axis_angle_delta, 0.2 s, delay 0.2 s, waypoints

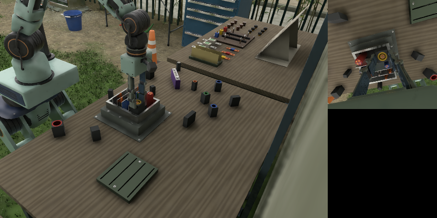R 482 92 128, 0 0 -100, -5 -100 0, 39. Base. Camera 936 -522 660, -39 70 -60, 86 52 5

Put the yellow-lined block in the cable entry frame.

position: 0.0 0.0 -1.0; rotation: 0.20 -0.96 0.19 0.1; gripper: 2.9
base: 0.0 0.0 0.0
